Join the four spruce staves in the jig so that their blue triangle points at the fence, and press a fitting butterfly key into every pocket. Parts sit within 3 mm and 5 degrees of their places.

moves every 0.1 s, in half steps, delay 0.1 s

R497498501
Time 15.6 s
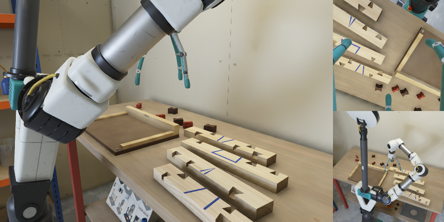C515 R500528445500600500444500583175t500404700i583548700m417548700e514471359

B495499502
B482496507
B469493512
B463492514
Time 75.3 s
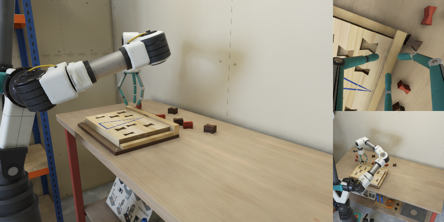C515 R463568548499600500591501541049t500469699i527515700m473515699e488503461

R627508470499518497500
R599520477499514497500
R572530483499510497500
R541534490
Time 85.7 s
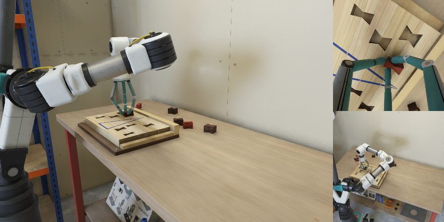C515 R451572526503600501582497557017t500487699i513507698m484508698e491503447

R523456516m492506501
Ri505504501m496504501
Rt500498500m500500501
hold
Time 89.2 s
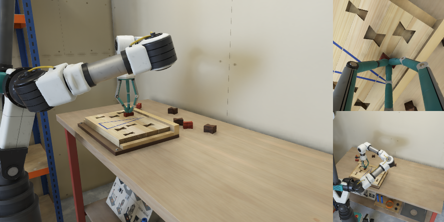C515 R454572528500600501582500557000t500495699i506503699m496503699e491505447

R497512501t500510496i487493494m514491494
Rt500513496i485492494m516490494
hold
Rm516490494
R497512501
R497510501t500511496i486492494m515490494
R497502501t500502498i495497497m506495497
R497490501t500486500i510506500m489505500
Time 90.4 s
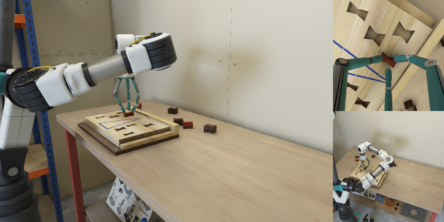C515 R454569528500600500582500557044t500471699i525514699m475514699e491503449

R493492611498518499500e477482598
R494498632498522499500
R492498643501524498500
R492498646501524498500
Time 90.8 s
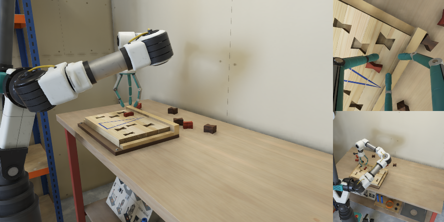C515 R453568545500600499587501549050t500469699i527516700m473516699e486501466

R491500647503524499500
R492500646503522499500
R492506634503522499500
R495510619502518497500
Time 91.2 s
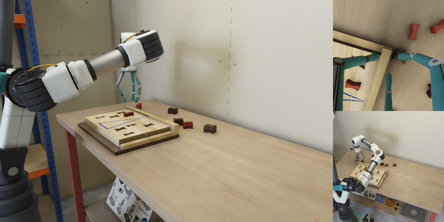C515 R452568569499600499593501537050t500469699i527516700m473516699e477501487

R495522591502516497500
R495532565
R496534537503506499500
R497530517
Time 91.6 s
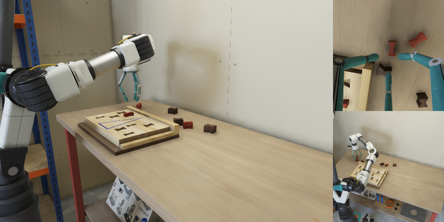C515 R452572583500600499596500529050t500469699i527516700m473516699e471505497

R497520505
hold
hold
hold
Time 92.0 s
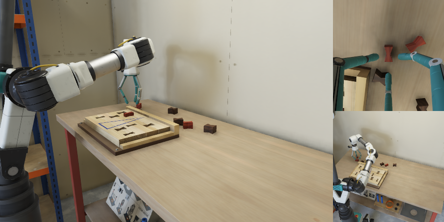C515 R452575585500600500596500529050t500469699i527516700m473516699e471506497

hold
R497512501t500505500i495497500m504498500
R497526501
R497538501t500505500i495497500m504498500
R497540501t500505500i495497500m504497500e502516504
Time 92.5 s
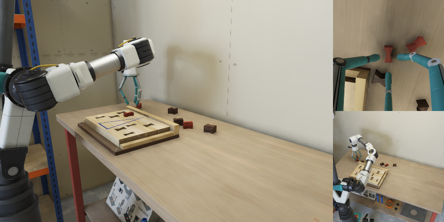C515 R452578585500600500596500529041t500473699i523513700m476514699e471508498

R498532499t500505500i495497500m504497500e502512504
R498522499t500505500i495497500m504497500
Rt500505500i495497500m504498500
Rt500505500i495497500m504498500
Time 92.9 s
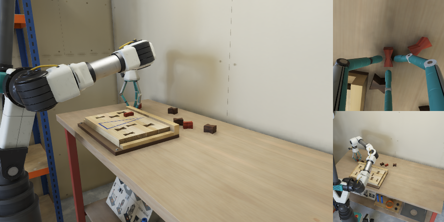C515 R452583585500600500596500529029t500479699i517510700m481511699e472509498

R496500500t500505500i495497500m504498500
Rt500505500i495497500m504498500
Rt500505500i495497500m504498500
Rt500505500i495497500m504498500
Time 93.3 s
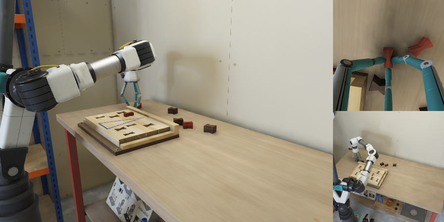C515 R452584585500600500596500529017t500485700i512507700m485508699e472509498

Rt500499500i500500499m504498500
Rt500502499i497498498m502499499
Rt500507497i491494496m506496497
Rt500512496i486491495m510494496
R498500499t500509497i488493496m509495497
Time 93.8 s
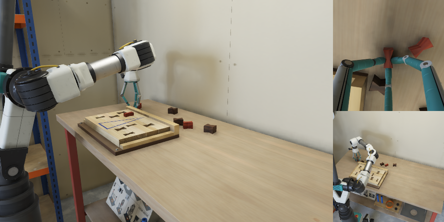C515 R452584585500600500596500529014t500487699i510507699m488507699e472509498

hold
Ri490492496
hold
hold
R498476499
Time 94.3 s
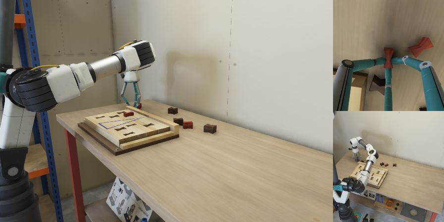C515 R452584585500600500596500529013t500487699i510507700m488507699e472509498

R498452496
R498420487501506498500
R498406468500516500500
R502412433500538500500
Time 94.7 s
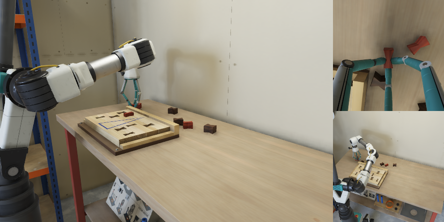C515 R452576584500600500596500527013t500487699i510507700m488507699e472504496

R507432394498558499500
R510456365498574499500
R511476349498582499500e558472369
R511490345499584502500t500509497i489490495m510495496e556478360
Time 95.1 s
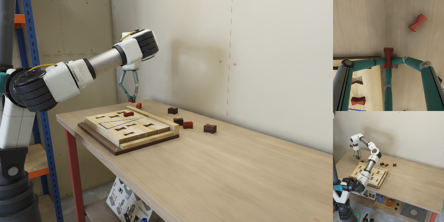C515 R454566568501600500600499497013t500487699i510507700m488507699e480498479

R511496342499586502500t500510497i487489495m512494496
R511498342499586502500t500512496i486489494m513493495
R510498344497586501500
R511500345497586501500
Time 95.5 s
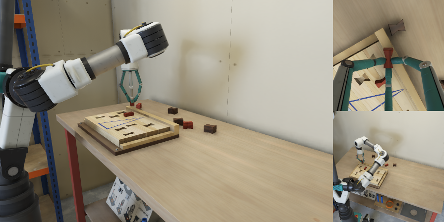C515 R456565543501600501587500451012t500487699i510506700m489507699e487495455

R511498345497586501500e515508350
R510498344499588502500e506514346
R508498345499586502500e500524340
R508502357499580502500e493532352
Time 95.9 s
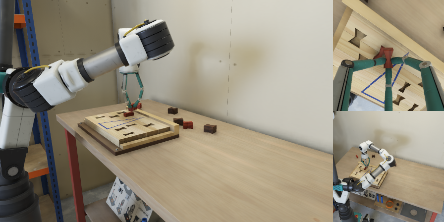C515 R459565517501600501555500416012t500487699i510506700m489507699e489497430

R509506371497572501500e489538369
R505512397497558501500e488538394
R503520422497544501500
R500526451497528501500t500510497i488490494m510494496
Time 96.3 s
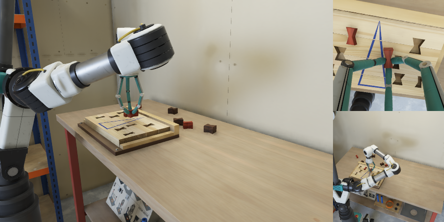C515 R461567497500600501519501402012t500487699i510506700m489507699e487502411

R499526476t500508498i490491496m508495497
R498518492
hold
Rm507495497
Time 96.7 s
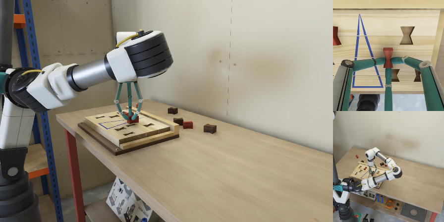C515 R461571493500600500510500401013t500487699i511506700m489507699e487505409

hold
hold
R489500495501500494500
R483500489501500491500
